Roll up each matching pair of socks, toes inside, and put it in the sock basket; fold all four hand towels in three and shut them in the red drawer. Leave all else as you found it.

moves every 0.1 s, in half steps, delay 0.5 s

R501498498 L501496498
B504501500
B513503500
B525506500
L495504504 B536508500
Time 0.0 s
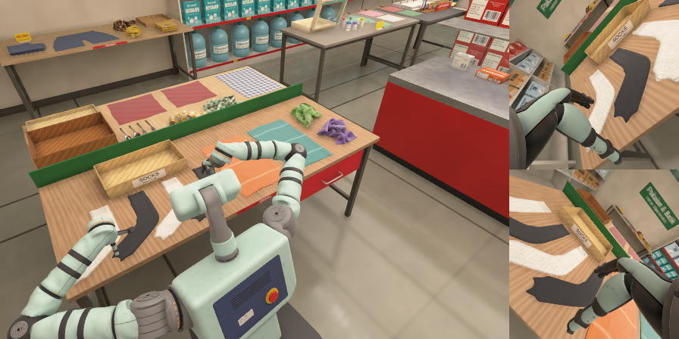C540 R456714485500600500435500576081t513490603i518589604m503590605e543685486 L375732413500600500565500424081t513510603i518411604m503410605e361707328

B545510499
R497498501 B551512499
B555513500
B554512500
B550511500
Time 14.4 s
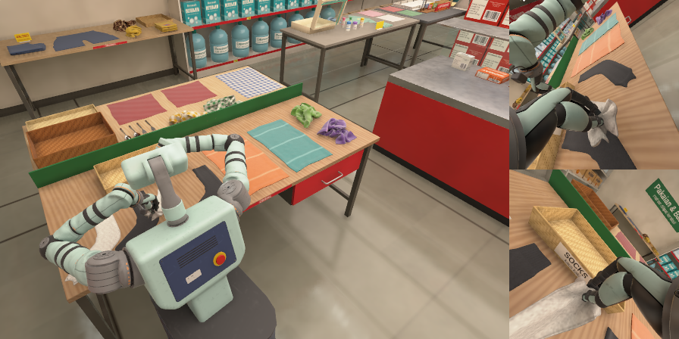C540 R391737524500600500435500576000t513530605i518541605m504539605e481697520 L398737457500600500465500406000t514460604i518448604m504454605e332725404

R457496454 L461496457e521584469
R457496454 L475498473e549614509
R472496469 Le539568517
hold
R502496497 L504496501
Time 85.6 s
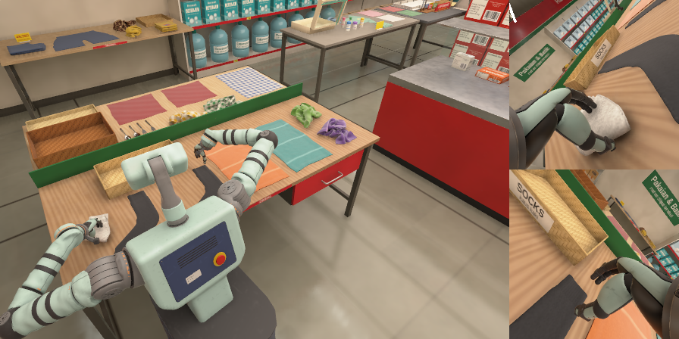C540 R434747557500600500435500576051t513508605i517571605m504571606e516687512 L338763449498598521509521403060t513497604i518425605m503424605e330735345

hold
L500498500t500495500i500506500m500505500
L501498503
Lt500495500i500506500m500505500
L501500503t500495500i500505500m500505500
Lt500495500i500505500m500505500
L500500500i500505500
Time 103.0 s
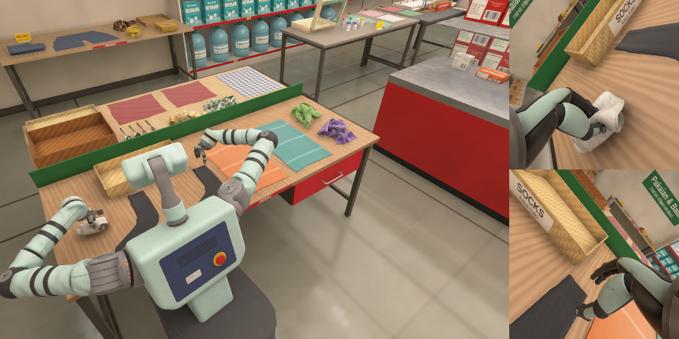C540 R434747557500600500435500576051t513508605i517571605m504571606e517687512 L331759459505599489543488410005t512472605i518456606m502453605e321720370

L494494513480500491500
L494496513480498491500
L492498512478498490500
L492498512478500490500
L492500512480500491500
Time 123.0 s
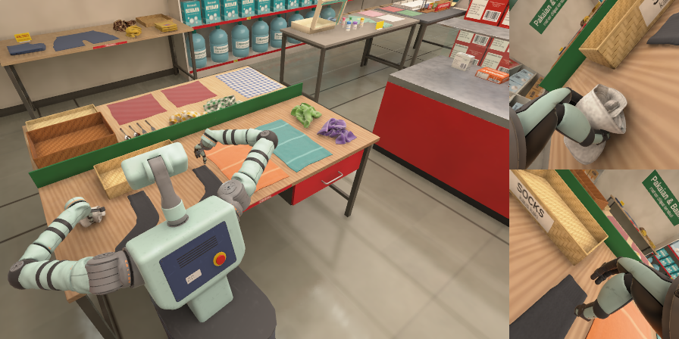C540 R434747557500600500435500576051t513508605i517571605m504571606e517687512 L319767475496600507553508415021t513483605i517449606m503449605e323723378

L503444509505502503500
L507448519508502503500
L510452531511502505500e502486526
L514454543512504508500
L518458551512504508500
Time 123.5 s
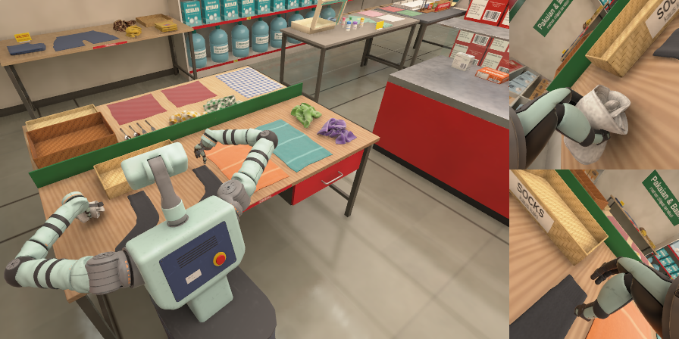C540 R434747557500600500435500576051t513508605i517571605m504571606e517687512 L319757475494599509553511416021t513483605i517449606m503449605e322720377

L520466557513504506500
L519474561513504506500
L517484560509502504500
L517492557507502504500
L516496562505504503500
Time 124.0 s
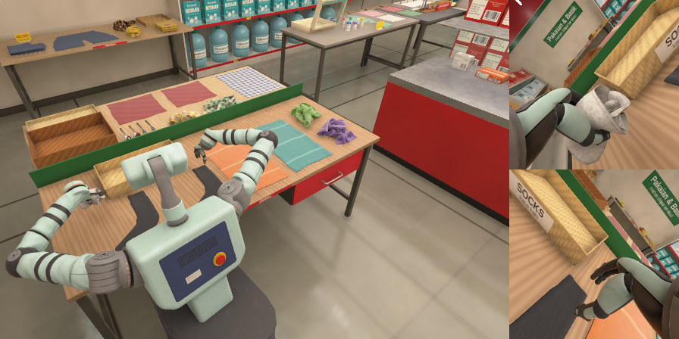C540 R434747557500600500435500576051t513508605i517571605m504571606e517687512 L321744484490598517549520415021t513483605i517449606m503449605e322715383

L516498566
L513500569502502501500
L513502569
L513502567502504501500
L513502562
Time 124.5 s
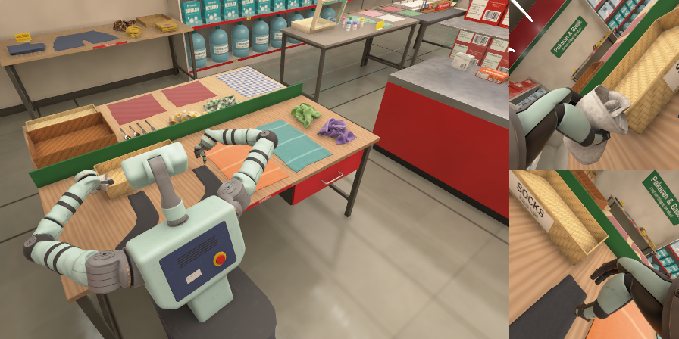C540 R434747557500600500435500576051t513508605i517571605m504571606e517687512 L326740502486596525546529416021t513483605i517449606m503450605e326716397

L512504554502502501500
L511506544
L510514531498502499500
L507524522495502497500
L504538515495500497500
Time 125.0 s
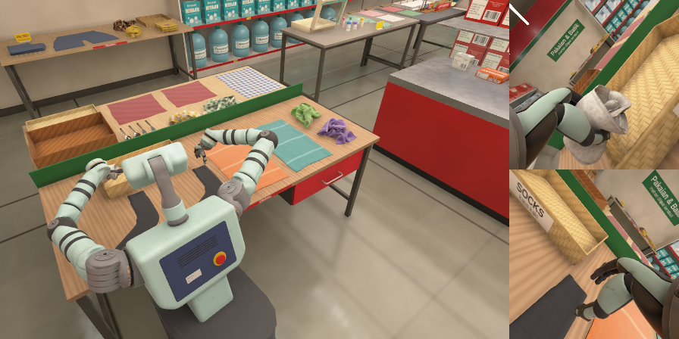C540 R434747558500600500435500576051t513508605i517571605m504571606e517687512 L329741522487596526543529415021t513483605i517449606m503450605e336716415

L505546511495500497500
L504542505494500498500
L503530499
L502514497498500499500
hold
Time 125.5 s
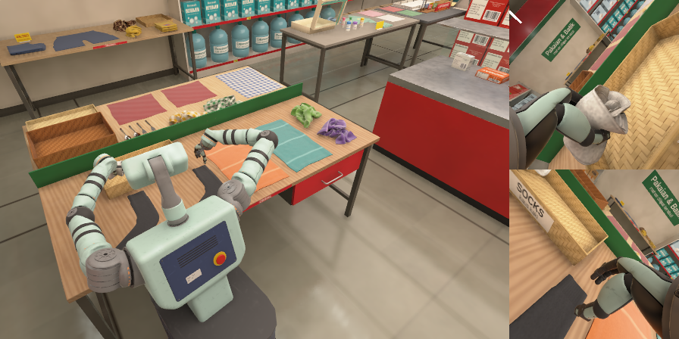C540 R434747558500600500435500576051t513508605i517571605m504571606e517687511 L331746532489597523542526413021t513483605i517449606m503450605e347714426

hold
L502496494
hold
L502498494
L502500494
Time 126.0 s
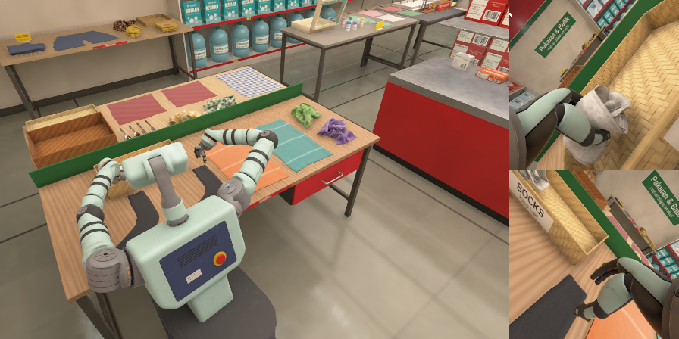C540 R434747558500600500435500576051t513508605i517571605m504571606e517687511 L332756534491598519543521412021t513483605i517449606m503450605e354716431

L502504494
L502510494500498500500
L501514496498498499500
L501516496497498498500
L502516494
L502516494497498501500
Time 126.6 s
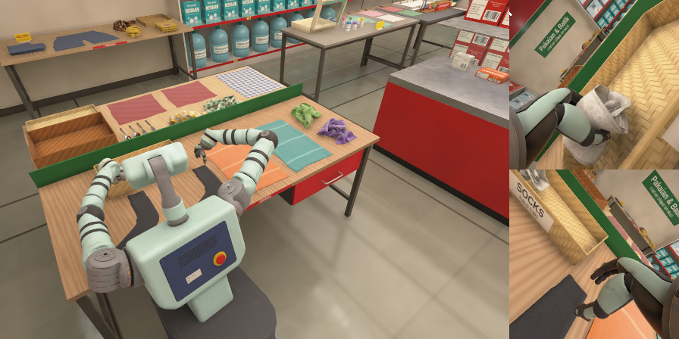C540 R434747558500600500435500576051t513508605i517571605m504571606e517687511 L332756534491598519543521412021t513483605i517449606m503450605e354717431

L502514494
L502510494498498499500
L502506494
hold
hold
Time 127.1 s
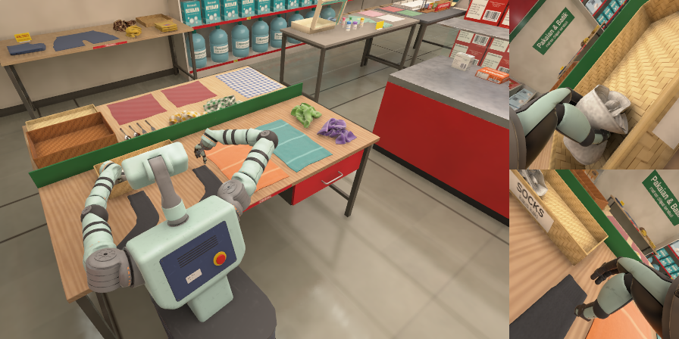C540 R434747558500600500435500576051t513508605i517571605m504571606e517687511 L332762534491598517545519413021t513483605i517449606m503450605e356718432

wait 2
Lm500501500
Lt500506501i501491501m500490502
Lt500521500i501472501m500473502
Lt500530496i500460496m500463498
Lt500526495m500465495
Lt500517495i500480494
Li500492497
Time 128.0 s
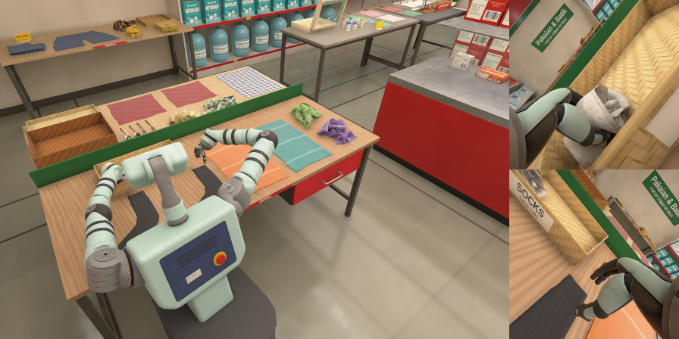C540 R434747558500600500435500576051t513508605i517571605m504571606e517687512 L332764535492598516546518413021t513483605i517449606m503450605e360718434

Lt500503499
hold
hold
hold
L503494492
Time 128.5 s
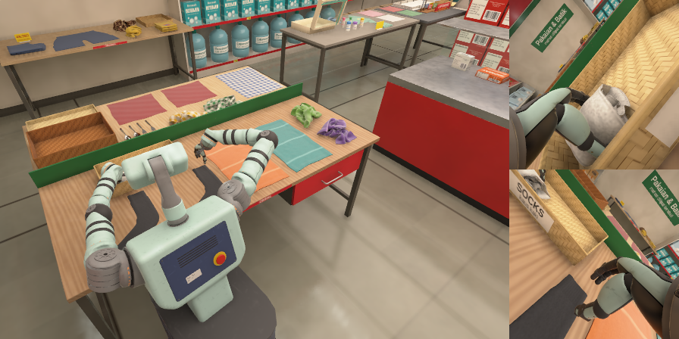C540 R434747558500600500435500576051t513508605i517571605m504571606e517687512 L332764535492598516546518413081t513513601i518409603m503409604e360718434

hold
L500494493
hold
hold
hold
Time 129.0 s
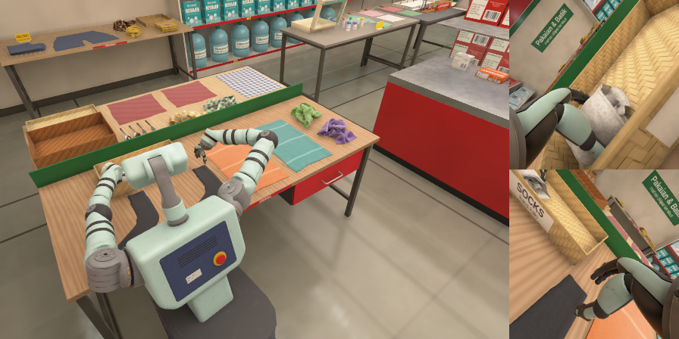C540 R434747558500600500435500576051t513508605i517571605m504571606e517687512 L332764535492598516546518413081t513516601i518406601m503405602e360718434

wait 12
L503480492
L503462492502500501500
L502446489505500503500
L503434488506500502500e467480485
L507424478506502502500e460476478
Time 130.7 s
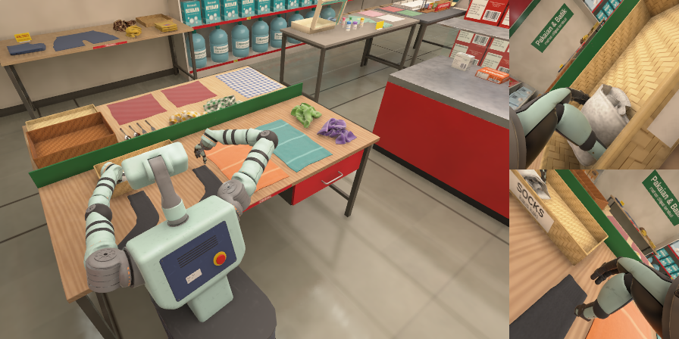C540 R434747558500600500435500576051t513508605i517571605m504571606e517687512 L332764535492598516546518413081t513516601i518406601m503405602e359718434

L512422467506504502500
L519442457502508501500
L528468451498512499500
L534484450494516498500
L538494451492518497500
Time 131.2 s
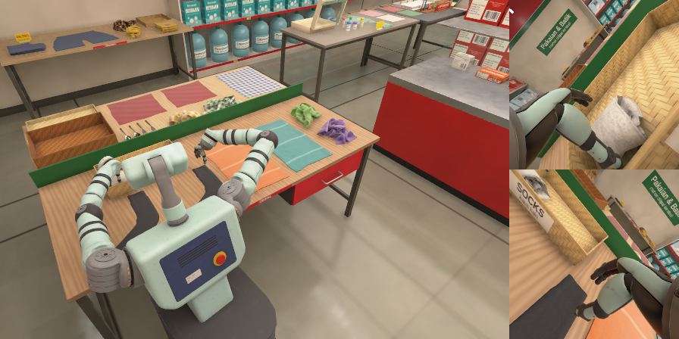C540 R434747557500600500435500576051t513508605i517571605m504571606e517687511 L332751533490598519545521413081t513516601i518406601m503405602e353715431

L542496449492518497500
L544498445489518498500
L546498442489520498500e477498473
L549500442491520496500e477496473
L551500438491520496500
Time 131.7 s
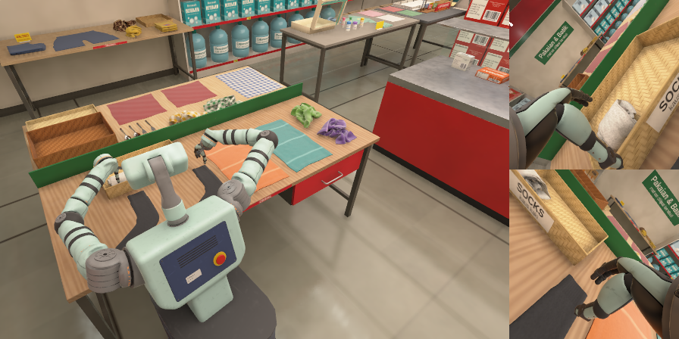C540 R434747557500600500435500576051t513508605i517571605m504571606e517687512 L340741522491598520536522409081t513516601i518406601m503405602e341714420

L554500435489518498500
L558500433488518497500
L562500431488520497500
L565500428491520496500
L567502427491518496500
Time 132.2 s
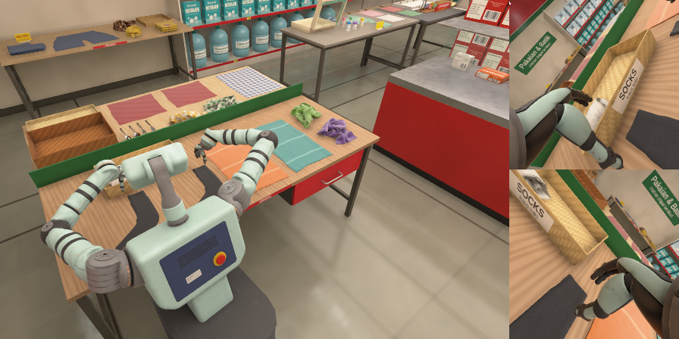C540 R434747557500600500435500576051t513508605i517571605m504571606e517687511 L353741507495599514520515403081t513516601i518406601m503405602e333714411

L564504430489518498500
L560502437489516498500
L549500449492512497500
L536500461495508497500
L519500479497506498500
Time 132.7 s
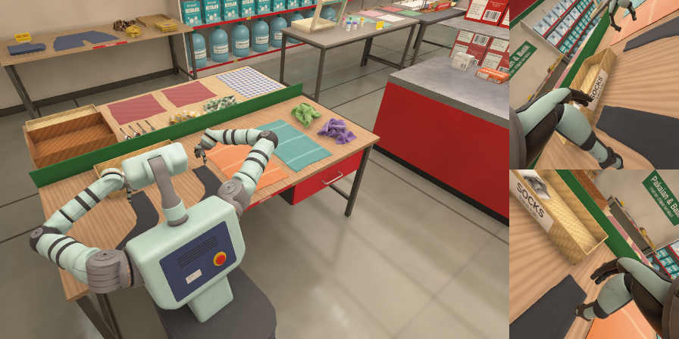C540 R434747557500600500435500576051t513508605i517571605m504571606e517687511 L370742489498600506502506400081t513516601i518406601m503405602e329713403

hold
hold
hold
hold
Lt500499501i500501501m500501501
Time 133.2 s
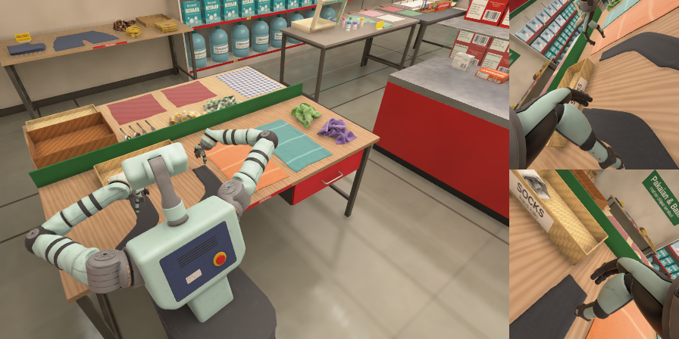C540 R434747557500600500435500576051t513508605i517571605m504571606e517687512 L383743475500600501491501400081t513516601i518406601m503405602e327712401

Lt500497502i500503502m500502502
Lt500495502i500505502m500504502
Lt500495502i500505502m500504502
Li500503501
Lm500502501
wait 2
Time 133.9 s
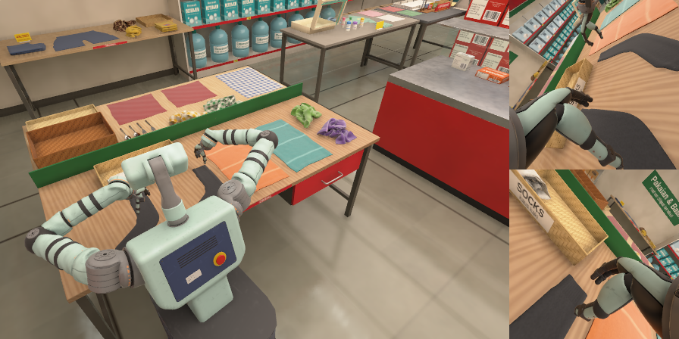C540 R434747557500600500435500576051t513508605i517571605m504571606e517687512 L383743475500600500490500400081t513515602i518407603m503406604e327712401

hold
R498496496 B500499500
R494496494 B500497500
R493496493 B500496500
R493498493 B499495500
R491496489 B499493500
R487496487 B500492500
R483496486 B500491500
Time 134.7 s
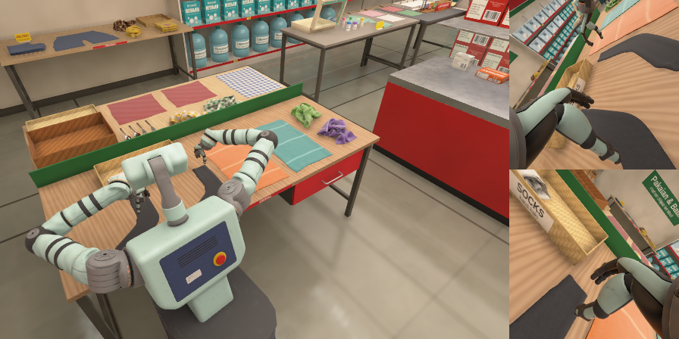C540 R433747557500600500435500576051t513508605i517571605m504571606e517687512 L383743475500600500490500400081t513510603i518411604m503410605e328712401

R480498487 B499490500
R481496485 B499489500
R481496482 B499487500
R479496481 L502496497 B499486500
R479498481 B498486501
